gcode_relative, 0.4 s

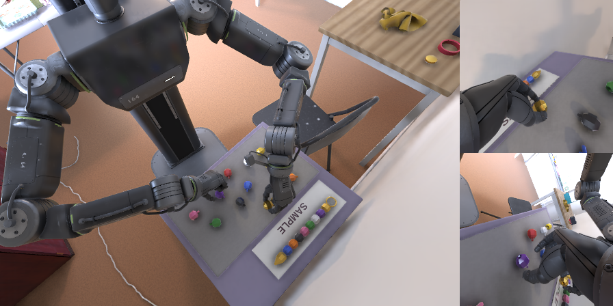R 430 -7 42, 32 13 -94, -38 92 0, 27, tips 13 12 105, 13 66 105, 5 37 62, -9 34 56, -18 33 50. L 553 87 50, -8 -33 -94, -98 22 1, 10, tips 13 -23 104, 13 -55 105, 5 -37 60, -8 -34 53, -18 -33 48. Base. Camera 660 -50 711, -42 19 -89, 57 82 -9

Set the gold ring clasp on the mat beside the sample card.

T1 G91 G1 X0.3 Y-0.3 Z-0.1 A0.0 B0.0 C0.0 S26.9
T2 G91 G1 X7.3 Y-32.8 Z-27.7 A-0.2 B-0.1 C-13.6 S0.0
T2 M100 (middle) 0.1 -0.1 -2.6
T2 M100 (ring) 0.0 0.1 -1.1
T2 M100 (little) -0.2 -0.1 -2.3
